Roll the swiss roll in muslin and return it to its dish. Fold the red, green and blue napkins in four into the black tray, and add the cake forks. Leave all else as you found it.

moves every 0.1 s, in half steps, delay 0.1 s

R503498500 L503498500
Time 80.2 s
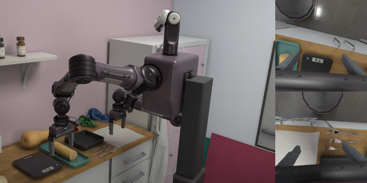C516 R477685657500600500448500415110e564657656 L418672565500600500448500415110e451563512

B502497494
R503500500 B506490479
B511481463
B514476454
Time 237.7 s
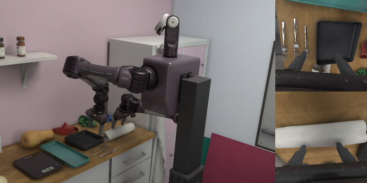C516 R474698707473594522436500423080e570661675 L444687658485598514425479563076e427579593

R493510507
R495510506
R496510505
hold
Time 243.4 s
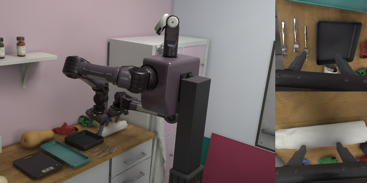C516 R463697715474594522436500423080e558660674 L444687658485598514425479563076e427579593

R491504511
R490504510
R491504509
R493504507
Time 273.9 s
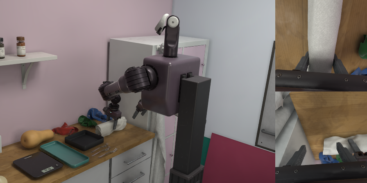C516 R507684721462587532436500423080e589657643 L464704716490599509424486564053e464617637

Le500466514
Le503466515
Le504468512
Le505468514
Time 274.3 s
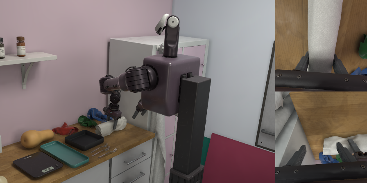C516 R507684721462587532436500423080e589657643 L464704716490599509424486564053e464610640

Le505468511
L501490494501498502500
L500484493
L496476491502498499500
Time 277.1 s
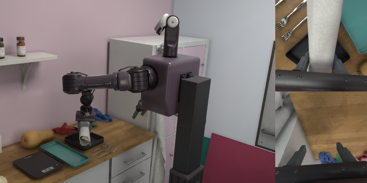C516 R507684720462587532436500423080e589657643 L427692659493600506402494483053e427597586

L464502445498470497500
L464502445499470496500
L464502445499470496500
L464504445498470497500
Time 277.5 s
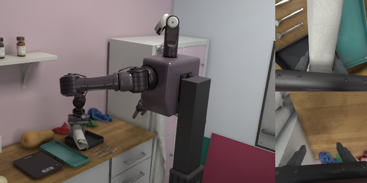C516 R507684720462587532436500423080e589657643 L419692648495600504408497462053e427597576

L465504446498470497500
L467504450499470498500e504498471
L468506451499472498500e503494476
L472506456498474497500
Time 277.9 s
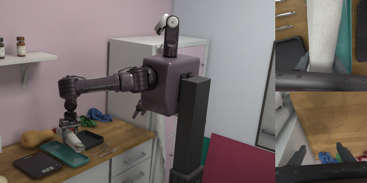C516 R507684720462587532436501423080e588657643 L410694634497600502420498439053e428596566

L474506460498476497500
L480506465499480498500
L482506471499484498500
L488506479499488498500
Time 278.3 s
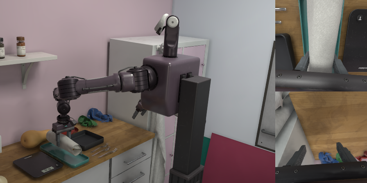C516 R507684720462587532436501423080e588657643 L404696627499600500431499428053e428597563

L494508487500492500500
L497508492
L499508496
L502510499500500500500
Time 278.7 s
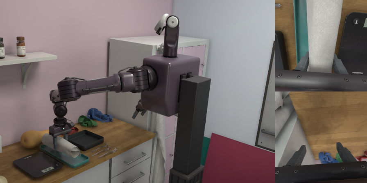C516 R507684720462587532436501423080e588657643 L402698623499600500436500424053e429598562

L502512499
L502512499
L504512499
L504512499
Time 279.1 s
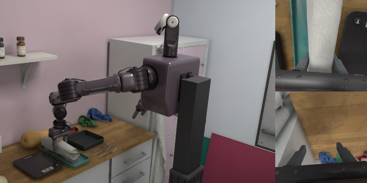C516 R507684720462587532436501423080e588657643 L401702623500600500436500424053e429599562

L502510499
L503506500
L504506502
L506504505
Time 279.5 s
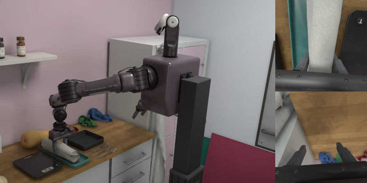C516 R507684720462587532436501423080e588657643 L401704623500600500436500424053e429600563

L509504506
L510502508
L510502508
L509502509
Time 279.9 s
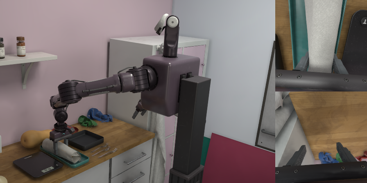C516 R507684720462587532436501423080e588657643 L403706624500600500436500424053e429601564

L507502507
L507502507
L508502504
L508504504
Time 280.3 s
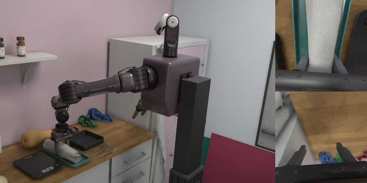C516 R507684720462587532436501423080e588657643 L404707626500600500436500424053e429602565

L509504506
L508504504
L506504505
L505502504
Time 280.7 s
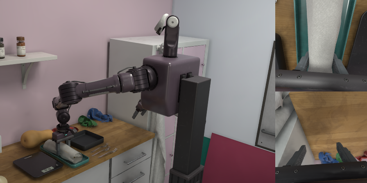C516 R507684720462587532436501423080e588657643 L405709627500600500436500424053e429603566

L504500502
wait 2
L504500499500500500496
L504500499500500500508
L503500500500500500516
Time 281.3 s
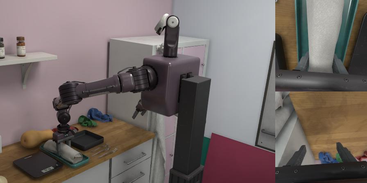C516 R507684720462587532436501423080e588657643 L405709627500600500436500424053e429603567

hold
hold
hold
L503494500
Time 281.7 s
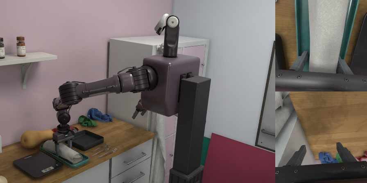C516 R507684720462587532436501423080e588657643 L405710627500600500435500424069e429603567

L503488500
L502478499501500502500
L502468499502500503500
L501458502503500505500
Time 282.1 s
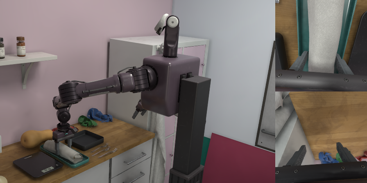C516 R507684720462587532436501423080e588657643 L405705627499600501436500424069e429601565

L500452503503500505500
L501452502502500503500
L501454502502500503500
L501460502502500503500
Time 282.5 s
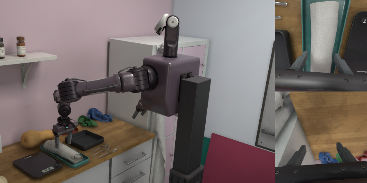C516 R507684720462587532436501423080e588657643 L405697628496600503436500423069e429599561

L502472499
L503482500501500502500
L501490502
hold
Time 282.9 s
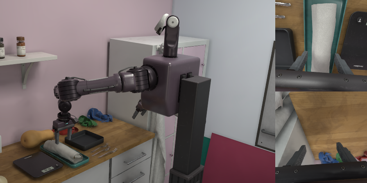C516 R507684720462587532436501423080e588657643 L405691628494600504436500424069e429596559

hold
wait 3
L506498501
L507498503
hold
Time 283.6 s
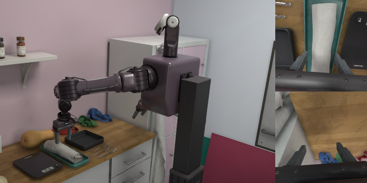C516 R507684720462587532436501423080e588657643 L405691628494600504436500423069e429596559

hold
hold
L501494504501500502500
L498488511502500503500
L498482521505500507500
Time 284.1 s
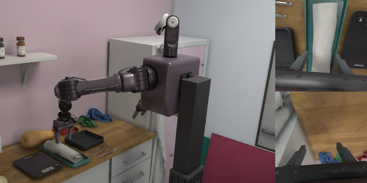C516 R507684720462587532436501423080e588657643 L404691629494600505436500423069e429596559

L496478529507500507500
L494476533509500509500
L492476537507500510500
L493478542506500508500
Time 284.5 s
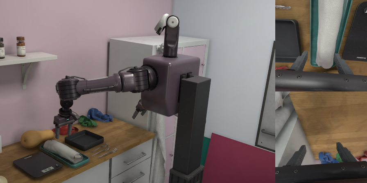C516 R507684720462587532436501423080e588657643 L403686635488599510436500423069e429596560

L494484543507500507500
L496490547505500507500
L498494550503500505503e492500545
L500494559503500505500e492498552
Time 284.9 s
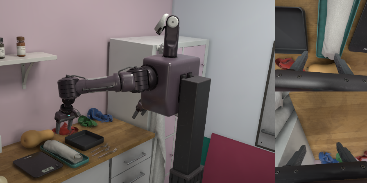C516 R507684720462587532436501423080e588657643 L401683645483598514436500423069e428596565

L503494567503500505504
L504494575
L502496579502500503500
L503496584503500505500
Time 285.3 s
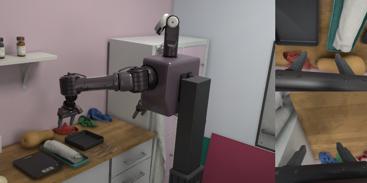C516 R507684720462587532436501423080e589657643 L400683663480597516436500423073e426597581

L504496583503500505503
L506496581
L506496579504500502500
L506496574e521500571
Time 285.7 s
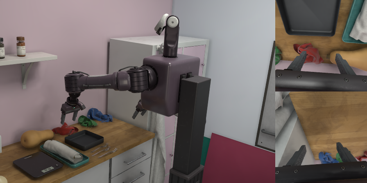C516 R507684720462587532436501423080e589657643 L401683679478596518436500423076e428598594

L505496567502500503503e523496572
L506496557
L505498545502500503500
L502498530
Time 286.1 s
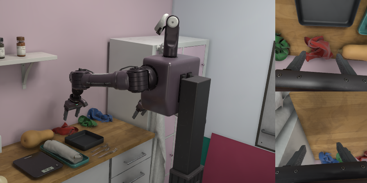C516 R507684721462587532436500423080e589657643 L401682694477595519436500423079e433597609

L503498518
hold
L503498500
hold
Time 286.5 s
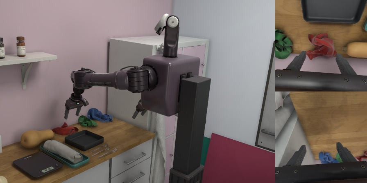C516 R507684720462587532436500423080e589657643 L402682698476595520436500423079e435598614

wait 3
L500498497
hold
hold
L502498496
hold
hold
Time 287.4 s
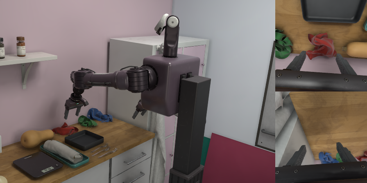C516 R507684721462587532436500423080e589657643 L401682697476595520436500423079e435598613

L507504503500500500493
L512512506
L518522512
L523528516
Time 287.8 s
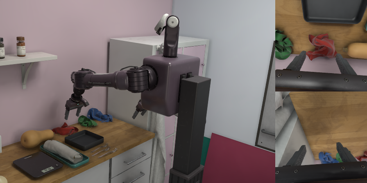C516 R507684720462587532436500423080e589657643 L402684698476595520436500423079e436599614

L530536518500500500493
L531542520
L528542519500500500493
L527540518
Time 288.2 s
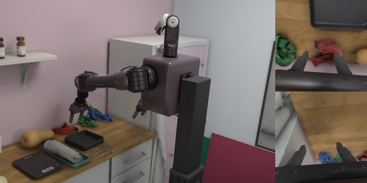C516 R507684721462587532436500423080e589657643 L408692703476595520436500423065e440603619

L521536512501500502493
L515532507
L506524501500500500493
L500522500
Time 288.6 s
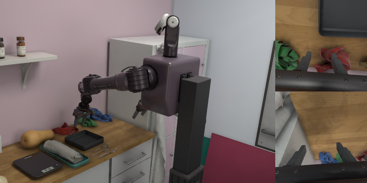C516 R507684721462587532436500423080e589657643 L412700706476595520436500423051e445608624

L496520501500500500493
L498520501
L498520501501500502493
L497518502
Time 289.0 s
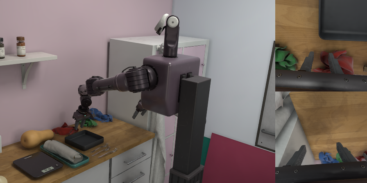C516 R507684721462587532436500423080e589657643 L411706707476595519436500423037e448611627

L496514501500500500493
L498512501
L500508500500500500497
L500502500
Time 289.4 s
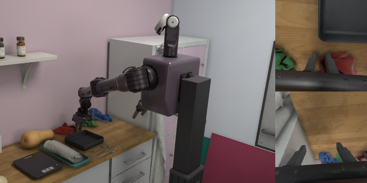C516 R507684721462587532436500423080e589657643 L410710708476595520436500423023e454613631

L500498497
hold
hold
hold
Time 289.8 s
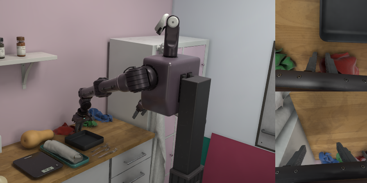C516 R507684721462587532436500423080e589657643 L410710709476595519436499423020e457613634

hold
L504496492
L503496490
hold
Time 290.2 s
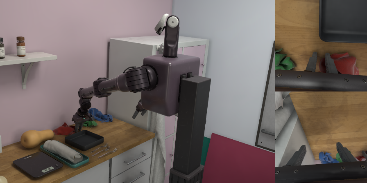C516 R507684721462587532436500423080e589657643 L410710708476595519436499423020e456613633

hold
hold
L504492499501500502500
L507490503504500502500
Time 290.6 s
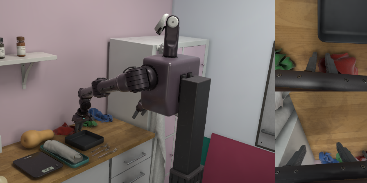C516 R507684721462587532436500423080e589657643 L410710708476595520436500423020e455613632

L507488503504500502500
L504488502503500505500
L500492503503500505500
L496498505505500504500
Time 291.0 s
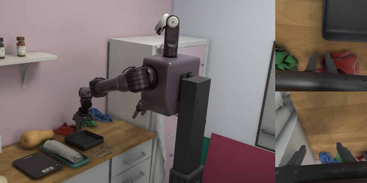C516 R507684721462587532436500423080e589657643 L410708709474594522436500423020e452613629

L493498505505500507500
L492498506505500507500
L490498507505500504500
L490496507505500504500
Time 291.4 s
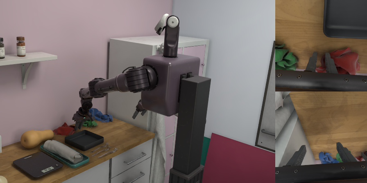C516 R507684721462587532436500423080e589657643 L409708711470592525436500423020e451613629

L495496503503500505500
L498498501
L499498498
hold
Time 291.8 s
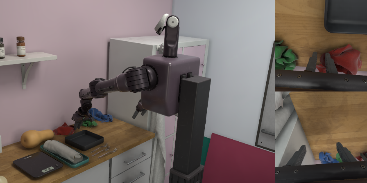C516 R507684721462587532436500423080e589657643 L406708713467591527436500423020e453614630

hold
L501498494500500500493
hold
hold
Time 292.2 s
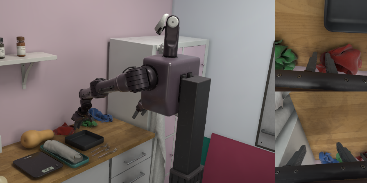C516 R507684721462587532436500423080e589657643 L406708713467591527436500423020e453614630

hold
hold
hold
L504496495501500502495
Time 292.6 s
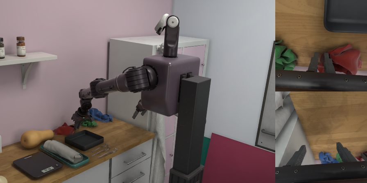C516 R507684721462587532436500423080e589657643 L406708713468591527436500423013e453614630

hold
hold
hold
L503498498500500500497
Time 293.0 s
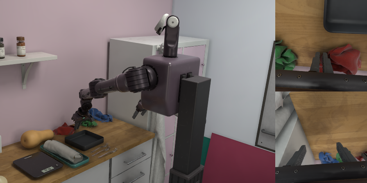C516 R507684721462587532436500423080e589657643 L406708713467590527436500423007e452614629

hold
L502498496500500500497
hold
hold
L502496496500500500504
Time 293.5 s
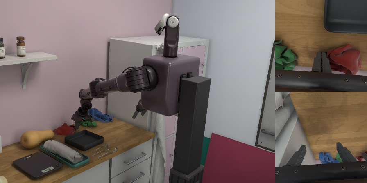C516 R507684721462587532436500423080e589657643 L406708713467590527436500423001e452614629

hold
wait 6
L503498498
hold
hold
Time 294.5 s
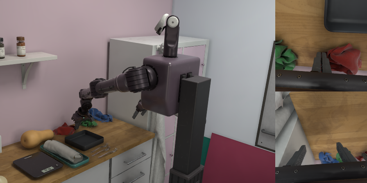C516 R507684721462587532436500423080e589657643 L406708713467590527436500423001e453614630

hold
L501492494500502500500
L501486494500504500500
L501478494501504502500e484484494
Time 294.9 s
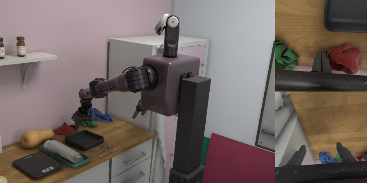C516 R507684721462587532436500423080e589657643 L406708713467591527435499424001e452614629

L503472493500506503500
L501466492498508504500
L503460493498508504500
L503458493500510503500
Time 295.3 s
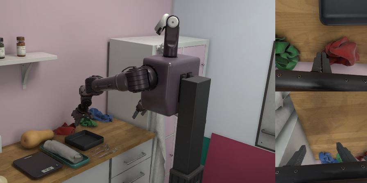C516 R507684721462587532436500423080e589657643 L406702712467590528431497427001e447609626

L504460495500512503500
L504458495498512504500
L504456495498510504500
L505452497498512504500
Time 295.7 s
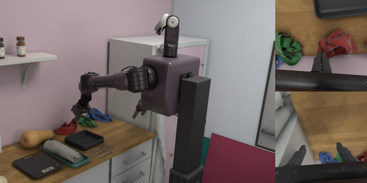C516 R507684721462587532436500423080e589657643 L407692712467589530426495433001e442604622

L505450497496514505500
L505444497497516507500e487464492
L505442497497518507500
L504438495497518507500
